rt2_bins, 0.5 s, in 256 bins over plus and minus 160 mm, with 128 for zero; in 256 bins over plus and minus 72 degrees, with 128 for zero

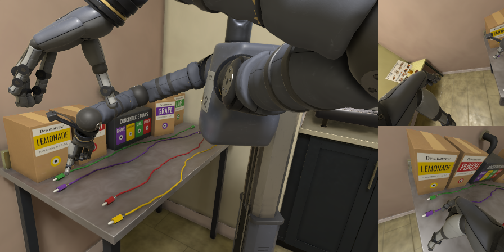R 565 -63 118, 29 21 -93, 22 -97 -15, 56, tips 15 -3 124, 15 92 126, 6 44 74, -10 40 66, -21 39 60. L 385 315 441, 0 0 -100, -100 0 0, 96, tips 15 12 123, 21 -106 124, 4 -106 125, -13 -107 122, -28 -104 102. Base. Camera 237 682 523, -10 -95 -30, -99 8 8

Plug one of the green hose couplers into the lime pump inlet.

0 173 72 83 116 132 105 161 128 136 120 129 118 115 128 128 128 128 128 128 128 128 128 128 128 128 128 128 128 0 128 128 128 128 128 128 128 128 128 128 128 128 128 128 128 128 128 128
